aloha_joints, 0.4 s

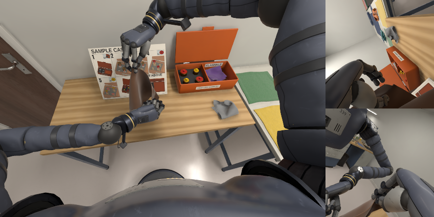R joints 111 12 -125 68 8 82 75, 471 40 1232, -32 35 -88, -59 65 47, 0, tips 14 43 124, 24 45 124, 6 51 126, -10 43 56, -22 42 50. L joints 56 45 -97 131 -23 -37 2, 437 -9 1065, 92 -24 -31, 25 97 1, 28, tips 15 -26 124, 23 -68 126, 6 -69 125, -10 -40 67, -21 -39 60. Torso joints 829. Base. Head -8 58. Camera 118 -9 1526, 52 -7 -85, -14 -99 0
[0.975, 0.784, -1.694, 2.289, -0.404, -0.651, 0.035, 0.29, 0.015, -0.026, 0.124, 0.023, -0.068, 0.126, 0.006, -0.069, 0.125, -0.010, -0.040, 0.067, -0.021, -0.039, 0.060, 1.941, 0.218, -2.176, 1.180, 0.148, 1.425, 1.310, 0.00, 0.014, 0.043, 0.124, 0.024, 0.045, 0.124, 0.006, 0.051, 0.126, -0.010, 0.043, 0.056, -0.022, 0.042, 0.050, 0.829, 0.000, 0.000, 0.000, -0.139, 1.013]

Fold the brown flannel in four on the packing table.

[0.975, 0.784, -1.694, 2.289, -0.404, -0.651, 0.035, 0.19, 0.015, -0.031, 0.124, 0.023, -0.062, 0.126, 0.006, -0.064, 0.125, -0.010, -0.040, 0.067, -0.021, -0.039, 0.060, 1.940, 0.217, -2.176, 1.179, 0.148, 1.427, 1.310, 0.00, 0.021, 0.084, 0.099, 0.016, 0.029, 0.115, 0.004, 0.029, 0.112, -0.010, 0.043, 0.056, -0.021, 0.041, 0.051, 0.829, 0.000, 0.000, 0.000, -0.139, 1.012]
